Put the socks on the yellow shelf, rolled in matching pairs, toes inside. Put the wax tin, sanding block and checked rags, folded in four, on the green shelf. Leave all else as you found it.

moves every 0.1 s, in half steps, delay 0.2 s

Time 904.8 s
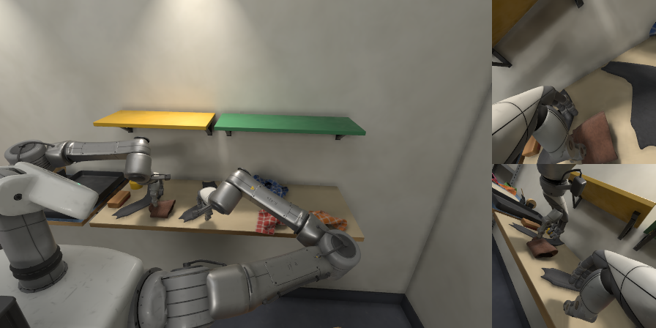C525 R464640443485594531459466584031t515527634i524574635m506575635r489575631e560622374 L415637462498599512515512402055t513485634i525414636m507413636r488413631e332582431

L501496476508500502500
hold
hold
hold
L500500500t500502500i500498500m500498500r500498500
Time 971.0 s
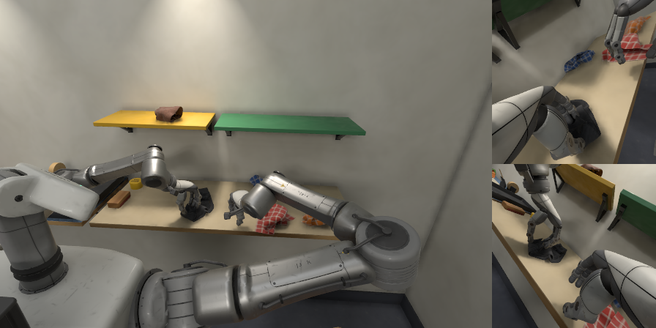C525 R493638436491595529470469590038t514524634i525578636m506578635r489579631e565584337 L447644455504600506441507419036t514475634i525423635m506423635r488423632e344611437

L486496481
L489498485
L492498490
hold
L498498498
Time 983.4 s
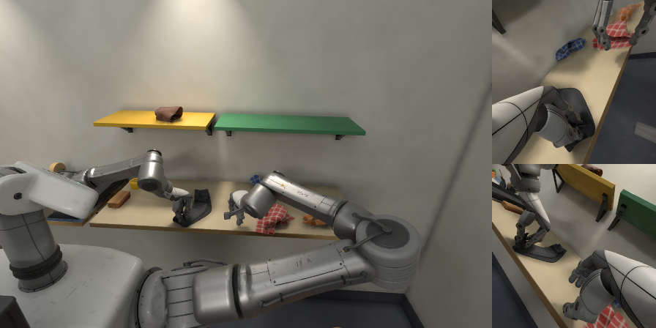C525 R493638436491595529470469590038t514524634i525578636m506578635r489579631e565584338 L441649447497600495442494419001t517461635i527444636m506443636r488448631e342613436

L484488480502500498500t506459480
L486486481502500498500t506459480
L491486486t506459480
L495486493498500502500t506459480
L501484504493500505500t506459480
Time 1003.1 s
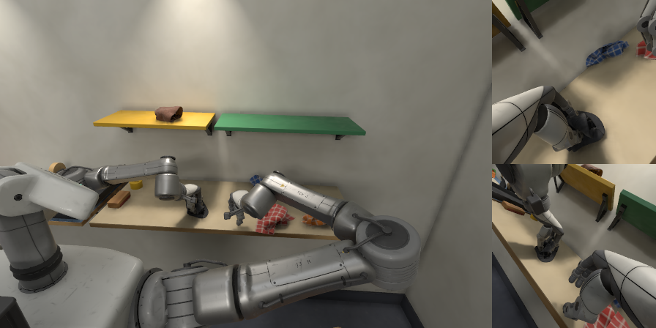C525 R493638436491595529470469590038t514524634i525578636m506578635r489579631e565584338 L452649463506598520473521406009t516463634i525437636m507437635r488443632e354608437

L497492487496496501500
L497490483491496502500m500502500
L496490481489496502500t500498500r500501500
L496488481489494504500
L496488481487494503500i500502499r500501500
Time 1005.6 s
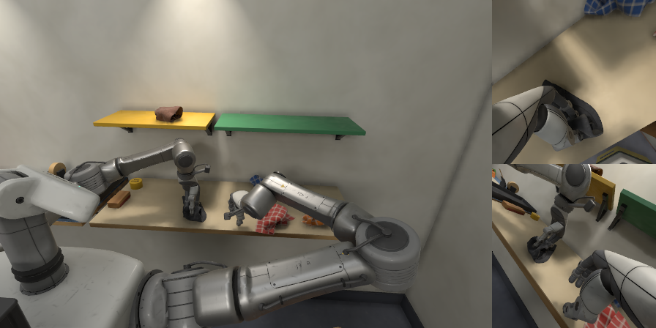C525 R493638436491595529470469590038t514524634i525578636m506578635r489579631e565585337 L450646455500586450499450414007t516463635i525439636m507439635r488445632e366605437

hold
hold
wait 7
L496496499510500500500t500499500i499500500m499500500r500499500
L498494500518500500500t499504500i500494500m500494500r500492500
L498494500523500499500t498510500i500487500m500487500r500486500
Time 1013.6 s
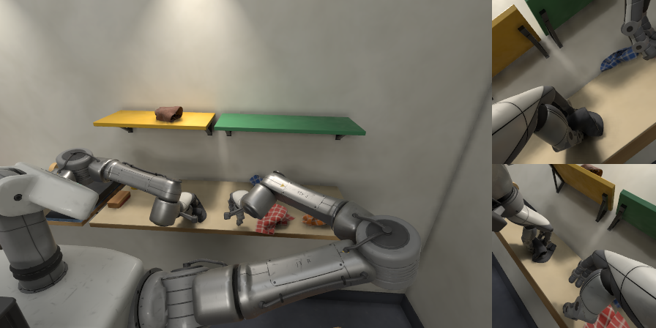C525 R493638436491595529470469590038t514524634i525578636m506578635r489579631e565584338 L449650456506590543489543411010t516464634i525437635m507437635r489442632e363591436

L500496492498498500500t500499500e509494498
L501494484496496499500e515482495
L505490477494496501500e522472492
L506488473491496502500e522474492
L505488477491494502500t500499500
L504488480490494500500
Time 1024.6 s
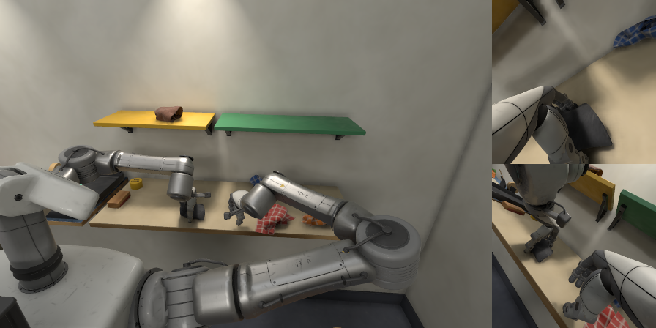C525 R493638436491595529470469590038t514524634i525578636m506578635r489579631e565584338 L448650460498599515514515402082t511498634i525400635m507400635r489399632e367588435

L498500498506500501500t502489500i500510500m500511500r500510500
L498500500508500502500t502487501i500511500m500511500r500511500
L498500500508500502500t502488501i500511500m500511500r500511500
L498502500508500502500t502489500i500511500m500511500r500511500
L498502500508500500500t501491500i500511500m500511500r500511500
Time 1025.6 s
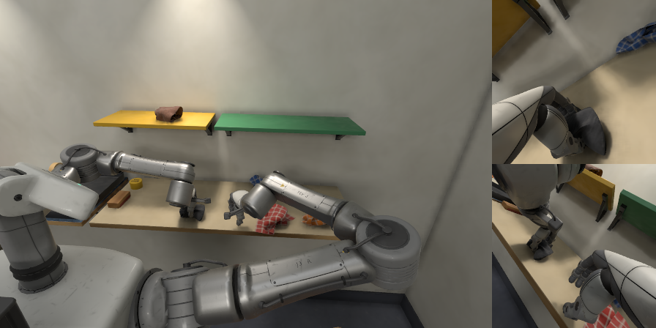C525 R493638436491595529470469590038t514524634i525578636m506578635r489579631e565584338 L448650461497597526513526404028t515474634i525429636m507430636r489428632e369586434

L498500500508500502500t502476492i498517495m499510497r500509500
L498500500508500500500t503470488i498520493m499512496r500508500
L498498500506500499500t502479492i498514495m500509497
L498498498506500501500t501487496i499509497m500506499r500504500
L498498498506500501500t500494499i499506499m500504500r500503500
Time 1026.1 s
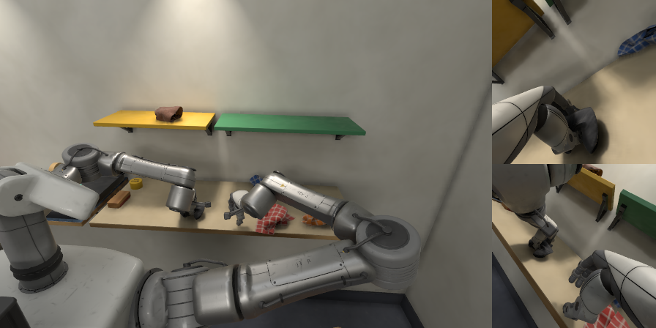C525 R493638436491595529470469590038t514524634i525578636m506578635r489579631e565584338 L448650462496594533513533406009t517462632i525437635m506436635r489439631e371586434

L498500500506498501500t500497499i500505499m500503499r500503500
L498500500508498502500t500497500i499505499m500504499r500503500e513488495
L498500500508500502500t500497500i499504499r500503500e514482493
L498498498506500499500t500498500e509482494
L498500500506500499500t500501500i500502500m500502500
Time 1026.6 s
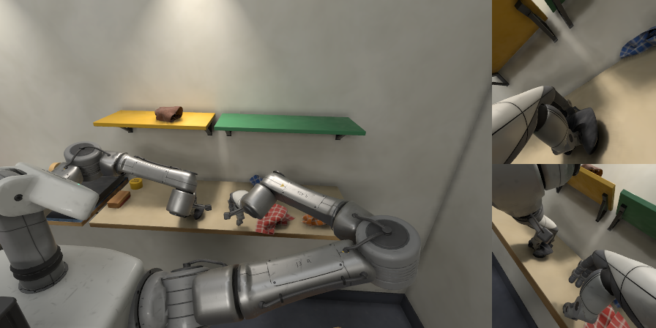C525 R493638436491595529470469590038t514524634i525578636m506578635r489579631e565584338 L448650462495592538513539409012t516466634i525437635m507437636r489442632e373583433

L498500502506500501500
L498500500504500501500
L496502499t500499500r500501499
hold
hold
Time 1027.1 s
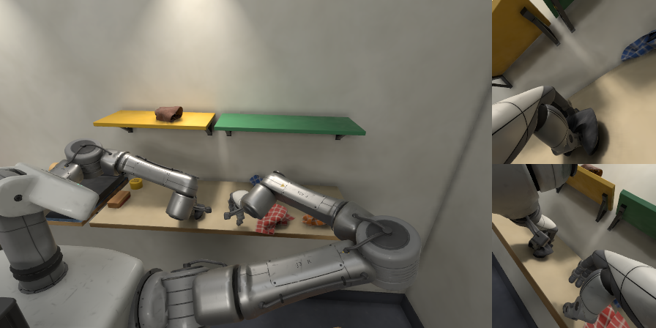C525 R493638436491595529470469590038t514524634i525578636m506578635r489579631e565584338 L448649462495591542513542410014t516467634i525437636m507438636r489443632e375582432

hold
L502500492
L506498483498500500500
L510496471496500499500e522484490
L512492464494500501500r500501500e528472485
L512490462494500501500e523480488
L511490466494500499500e516490493
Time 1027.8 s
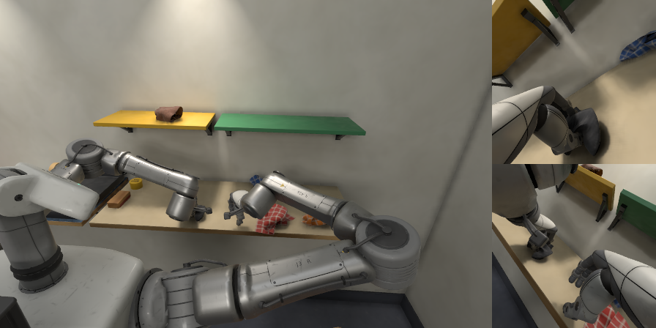C525 R493638436491595529470470590038t514524634i525578636m506578635r489579631e565584338 L450649458495592540513540409014t516468634i525437636m507438636r489443631e378578430

L510490473492500498500
L507490479492500498500
L503490484490500498500
L502488490486500497500
L501486494482500498500
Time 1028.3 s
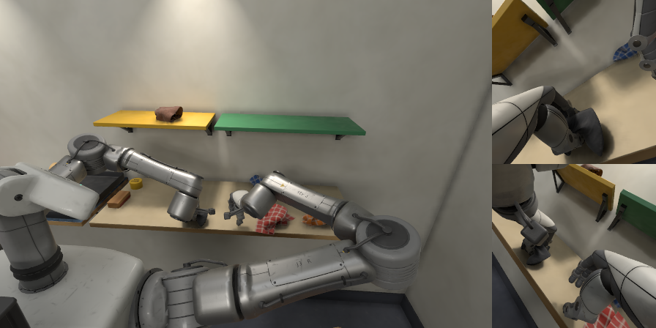C525 R493638436491595529470469590038t514524634i525578636m506578635r489579631e565584338 L453647451496594534513534407015t515468634i525437636m507438636r489444631e380576429

L498484498480500498500
L498484500476500497500
L500486500475500495500
L498486500475498495500
L498488500474498497500
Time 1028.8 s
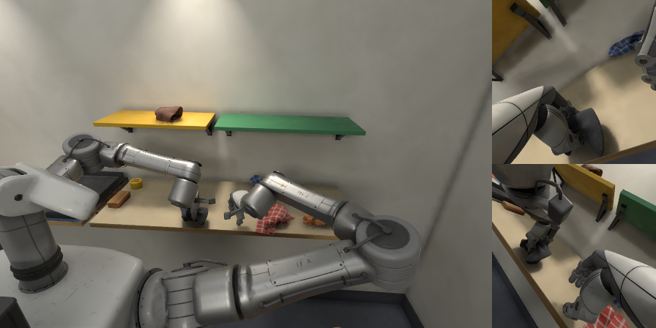C525 R493638436491595529470469590038t514524634i525578636m506578635r489579631e565584338 L453644449498599516514516402015t515469634i525437636m507438636r489444631e374577431

L498490500474500497500
L498494502477500495500
L497496504477498495500
L496498507476496497500
L494500509477496495500
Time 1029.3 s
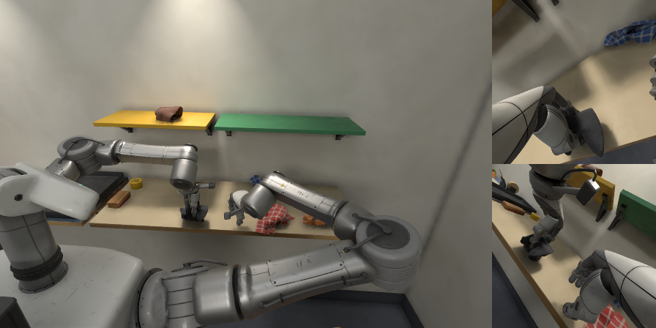C525 R493638436491595529470469590038t514524634i525578636m506578635r489579631e565584338 L454642449502600493515493401015t515469634i525437636m507438636r489444631e370580433

L494500509475496495500
L492500511475494495500
L491500512477494495500
L491498512478494495500
L492500511480494496500
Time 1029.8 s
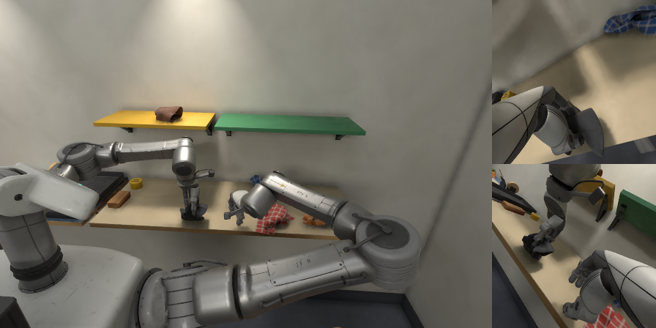C525 R493638436491595529470469590038t514524634i525578636m506578635r489579631e565584338 L453642451506595471519470407015t515469634i525438636m507438636r489444631e367586435

L494500509487496495500
L494498507491496496500
L496498501494498499500
L498498500
hold
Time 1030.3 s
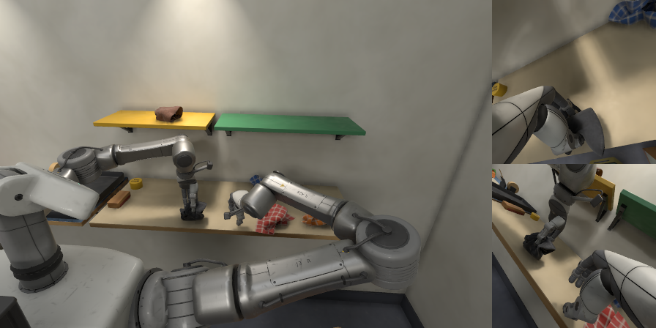C525 R493638436491595529470469590038t514524634i525578636m506578635r489579631e565584337 L452642453511590458521456413014t515469634i525438636m507438636r489444631e366590435

hold
L493502503500498500500
L491506506498496500500
L487510512496492499500
L486510516496492497500
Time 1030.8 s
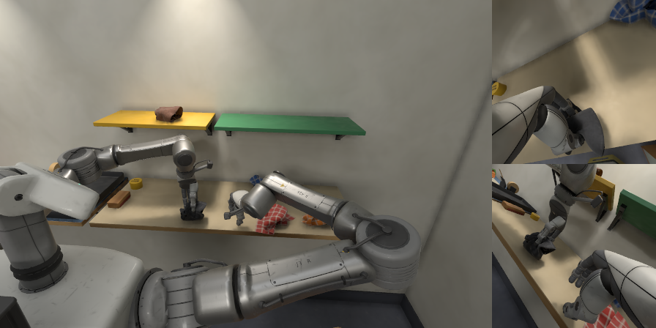C525 R493638436491595529470469590038t514524634i525578636m506578635r489579631e565584338 L451643454511590457522456413014t515469634i525438636m507438636r489444631e365590436

L485512515496492497500
L485512515496490499500
L487508512496492499500
L492506509498496500500
L495502503498498500500
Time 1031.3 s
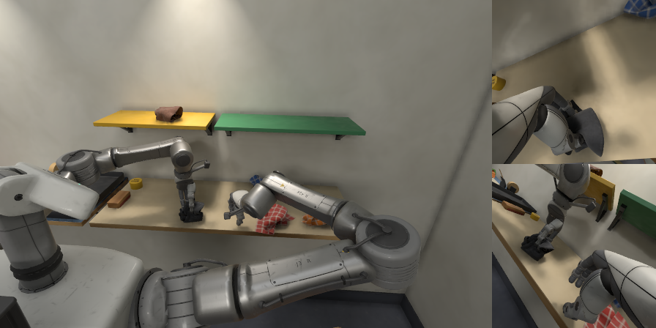C525 R493638436491595529470469590038t514524634i525578636m506578635r489579631e565584337 L448646458516588455529452417014t515469634i525438636m507438636r489444631e363593436

hold
hold
hold
hold
L498496500510500502500
L498496502519500506500t500499500i500497500m500497500r500494500
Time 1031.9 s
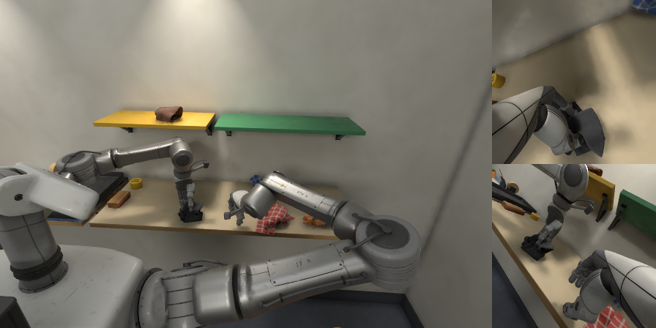C525 R493638436491595529470469590038t514524634i525578636m506578635r489579631e565584337 L448647459516587454530451418014t515469634i525438636m507438636r489444631e363594436

L496494499523500507500t499503500i500491500m500490500r500485500
L496494499521500507500t499505500i500488500m500487500r500481501
L496494499521500507500t499505499i500490499m500490499r500487500
L498494500521500508500r500493500
L496496499521500508500t500501500i500498500
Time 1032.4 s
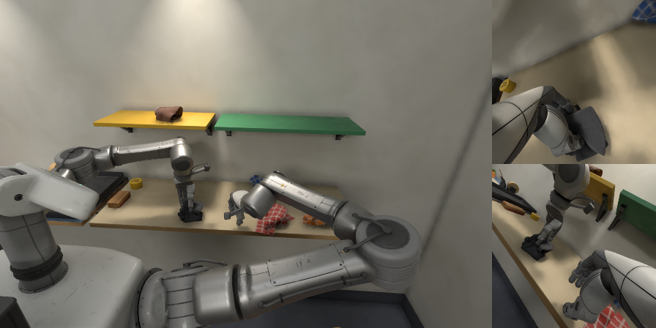C525 R493638436491595529470469590038t514524634i525578636m506578635r489579631e565584338 L447646460511595471532469410030t515473634i525426636m507426636r489426632e364588435

L498496500521500507500
L496496499521500507500
L496496499521500508500
L498496500523500509500
L498496500521500507500
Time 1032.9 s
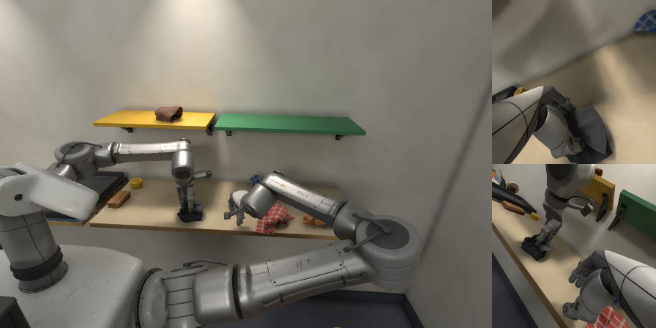C525 R493638436491595529470469590038t514524634i525578636m506578635r489579631e565584338 L446646461504599490533489406033t514474634i525424636m507425635r489424632e366583434

L498496500513498505500
hold
L498498500500500500500
hold
hold
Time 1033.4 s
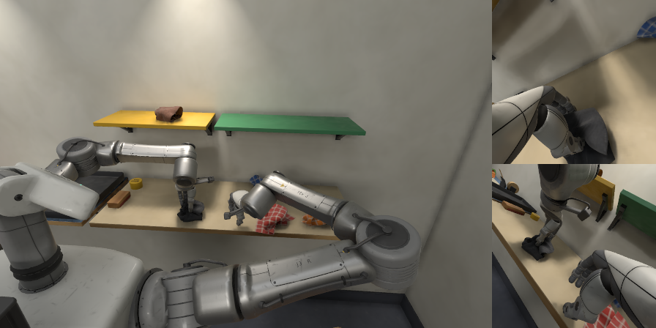C525 R493638436491595529470469590038t514524634i525578636m506578635r489579631e565584338 L446645462500600500534500406033t514474634i525424636m507425635r489424632e369580433

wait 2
L496492497
L497486495502500500500t499503500i500497500m500496501r500496500
L499480494t499507500i500493500m500493501r500493500
L502476492502500500500t498510500i500490500m500490500r500490500
L499474494502500500500t499509500i500491500m500491500r500492500e505494497
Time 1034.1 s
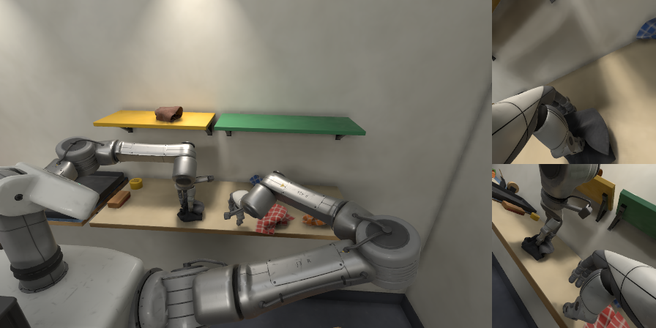C525 R493638436491595529470469590038t514524634i525578636m506578635r489579631e565584338 L446644462500600500534500406036t514475634i525423636m507423635r489422632e369579433

L499476494502500500500e504498499
L499480494502500500500e505492497
L499484494502500500500e507492497
L499490496
hold
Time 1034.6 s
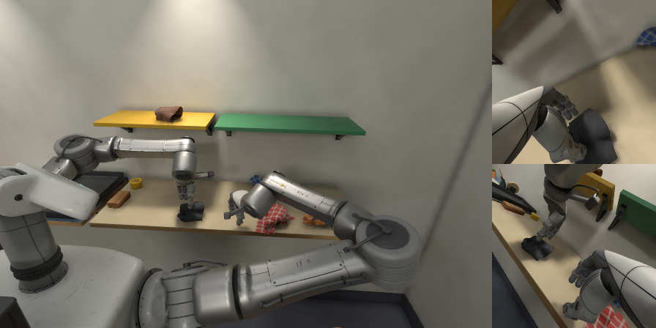C525 R493638436491595529470469590038t514524634i525578636m506578635r489579631e565584338 L447638460500600502534502406056t513485634i525413636m507413636r488413632e369576432

hold
hold
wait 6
L490504516496498499500t501496500i500503500m500503500r500503500
L485510534493496496500t501495500i500505500m500506500r500505500
L483516539491496496500
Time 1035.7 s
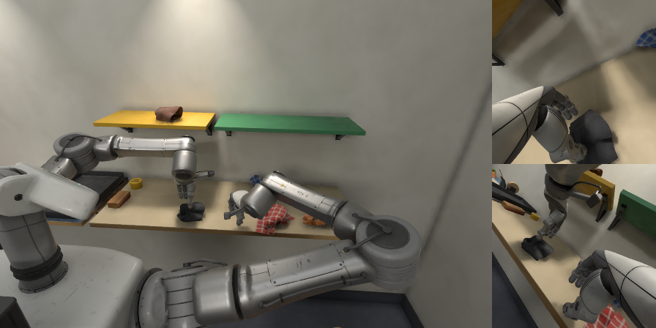C525 R493638436491595529470469590038t514524634i525578636m506578635r489579631e565584338 L446638461500600501534501406056t513485634i525413636m507413636r488413632e369577432

L485518534493496496500t500495499m500501499
L490518518t501488498i499506499m500502499
L495518503502498500500t500500499i500501500m500501500
L499518496508500502500t500503500m500501500
L501518496510500502500t499506501
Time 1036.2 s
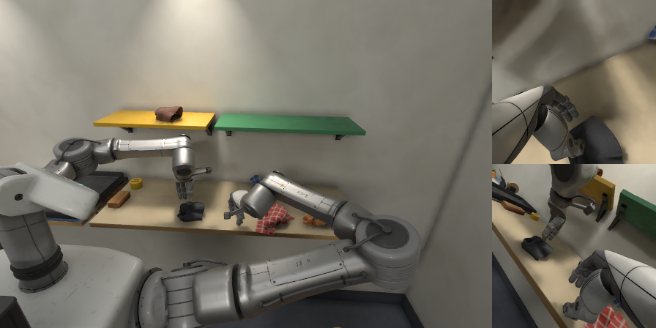C525 R493638436491595529470469590038t514524634i525578636m506578635r489579631e565583337 L444643468502600496537496407038t515474633i525421635m507419635r489418632e366581433

L499520496509500504500i500499500
L499518496509500504500
L498514498507500504500
L498510498506500501500
L498506498504500501500
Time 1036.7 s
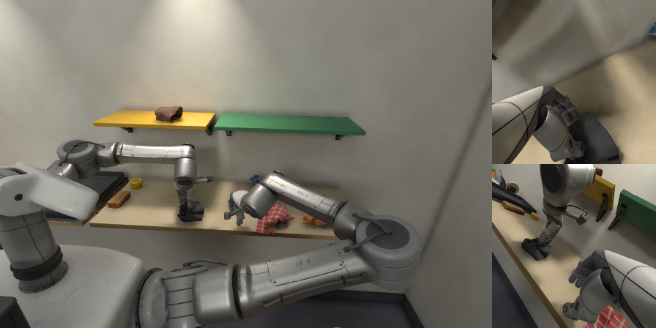C525 R493638436491595529470469590038t514524634i525578636m506578635r489579631e565584338 L444648468499600504537504407045t514480634i525418636m507419635r489418632e368582433

hold
hold
L499502496502500500500t500498500i500502500m500501500r500502500
L499502494504500501500t501495500i500506500m500505500r500506500
L500502492506500501500t501492500i500509500m500508500r500509500
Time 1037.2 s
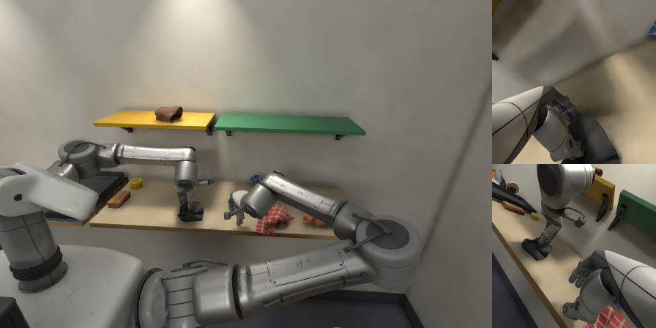C525 R493638436491595529470469590038t514524634i525578636m506578635r489579631e565584338 L444648468498600506537506407045t514480634i525419636m507419635r489418632e369582433

L502502492505500503500t502490500i500511500m500510500r500511500
L502502492t502489500i500511500m500511500r500511500
L499504494504500501500t502490500i500506500m500505500r500506500
L499504494506500501500t500497500i500505500m500505500r500505499
L499502494506500501500t500497500m500503500
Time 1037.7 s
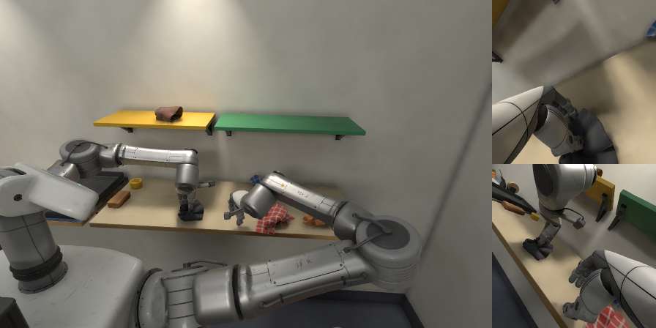C525 R493638436491595529470469590038t514524634i525578636m506578635r489579631e565584338 L445649466497600509537510407020t515468634i525433636m507432635r489432632e371582433

L502502492505500503500t500495499i499505499m500502500r500504500
L502504492505500503500t502482494i498511496m500505498r500505500
L500504492t503472489i497517493m499508496r500505500
L500502492504498501500t502478491i498514495m500507497
L499500494506498501500t501485495i499510497m500504499
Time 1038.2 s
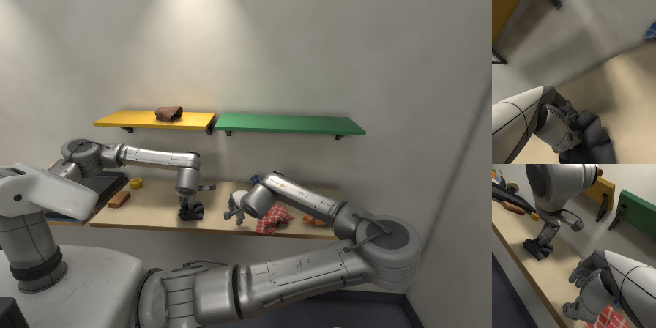C525 R493638436491595529470469590038t514524634i525578636m506578635r489579631e565584338 L445649465495599514536515408008t517460633i524437635m507436634r489438631e373581432

L501502494505500503500t500490497i500508498m500502500
L501502494t500490497r500502500
Lt500493498i499508498
Lt500496499i499506498r500503500
Lt500498500i499505499m500502500
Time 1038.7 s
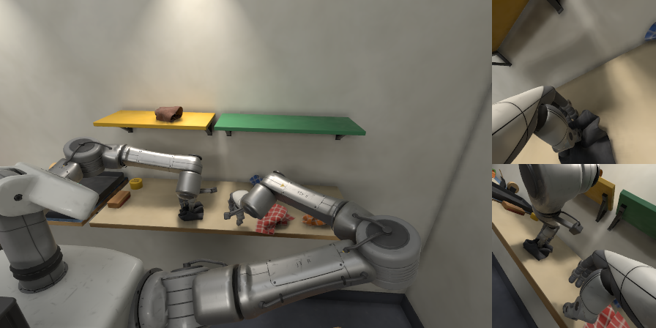C525 R493638436491595529470469590038t514524634i525578636m506578635r489579631e565584338 L445649464493598517537518409008t517461633i525437636m506435635r489441632e374580432

Lt500496499i499505498
L498500498t501486495i498511496m500505498
L496498497498500498500t503475490i497518493m500509496
L496496499496500497500t502475490
L496494499t502475490
L498488500494500499500t502476490r500502500
L498482498493500496500t502478491i498516494
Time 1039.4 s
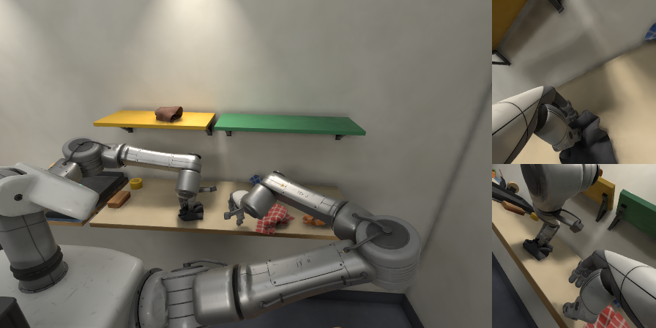C525 R493638436491595529470469590038t514524634i525578636m506578635r489579631e565584338 L445648464494599515537516408006t517460633i524437636m507437635r489441632e374580432

L498474498491500496500t502480492i498515494m499507497
L498470498491500496500t502482493i498514495m499506498
L498468498489500496500t501483494i498513495
L498468498489500496500t501485495i498512496
L498468498487500495500t501486495m500505498r500501499
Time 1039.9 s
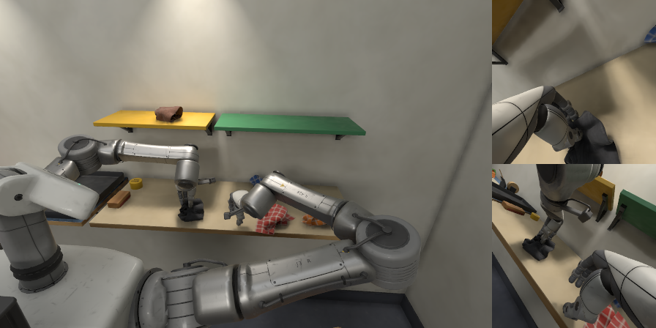C525 R493638436491595529470469590038t514524634i525578636m506578635r489579631e565584338 L446642464498600507537507407006t517460633i525438636m506437635r489443632e371578432

L499468496487500493500t501486495i499510496
L498470498487500493500t501487496i499510497
L498470498487500495500t501488496i499509497m500504499r500501500
L498472498489500496500t501488496
L499474496489500494500t501488497
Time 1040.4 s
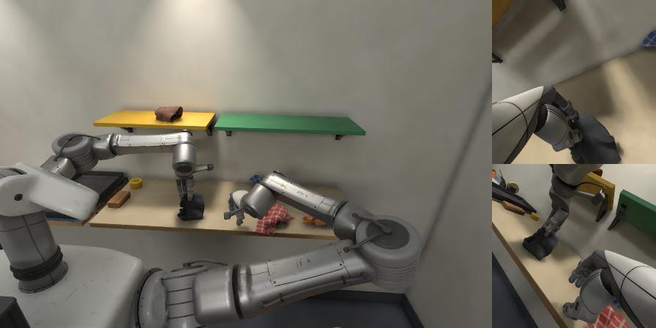C525 R493638436491595529470469590038t514524634i525578636m506578635r489579631e565584338 L446634463502600494537494407007t517462634i525439636m506438635r489444631e368576432

L496480497491500496500t501489497i499507498
L496484497493500496500t501490497m500503499
Lt501491497i499506498r500501500
Lt501492498
Lt501494498i499505498m500502499
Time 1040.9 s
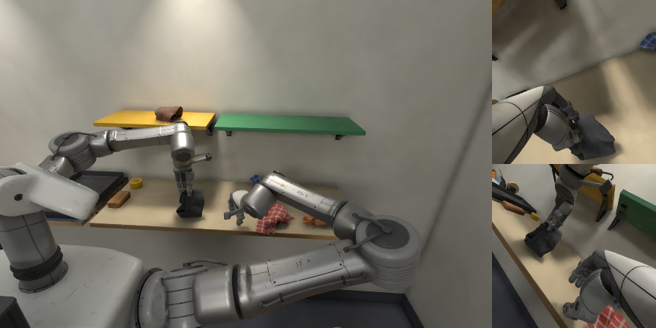C525 R493638436491595529470469590038t514524634i525578636m506578635r489579631e565584338 L446630462506599487537486408007t516462634i525439636m507438635r489444631e366575432

Lt501494499i499504499
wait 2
Lt501494499r500501500
Lt501495499
L498494500502500500500i500504499m500502500
L498484500504500503500
L496472501507500504500t501495499
L495462503511500504500r500501500
L493456503513500505500
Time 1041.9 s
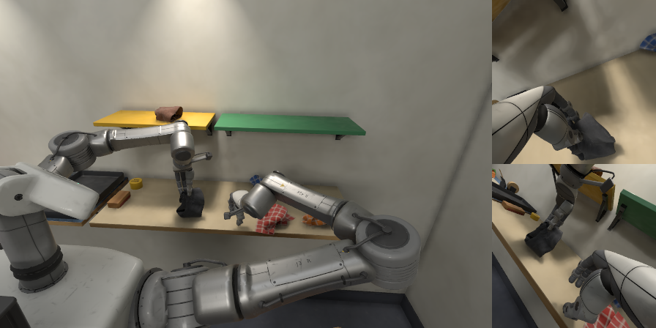C525 R493638436491595529470469590038t514524634i525578636m506578635r489579631e565584338 L446628463505599488537487408008t516464635i526439636m507438636r489445632e367574431

L495452503515500505500
L495450505515500505500t501495499
L495450505513500505500
L495456503513500505500r500501499
L496466501511500504500e510468482
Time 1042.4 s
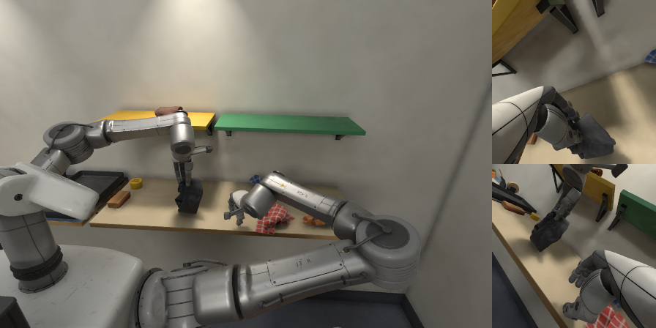C525 R493638436491595529470469590038t514524634i525578636m506578635r489579631e565584338 L445616465500600501537501407008t516464635i526440636m507438636r489446632e368565427

L496476501507500504500e510472484
L498486500
hold
hold
hold
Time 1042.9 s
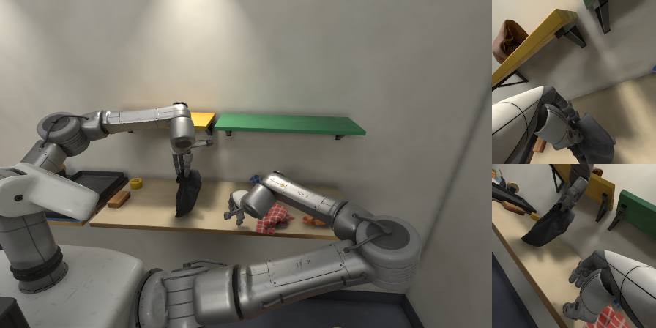C525 R493638436491595529470469590038t514524634i525578636m506578635r489579631e565584338 L444609466497600508537509408008t516464635i526440636m507438636r489446631e369559424

L496498497
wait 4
L497496505504504501500
L493494515508510502500
L489492522512514502500
L488490526515516505500
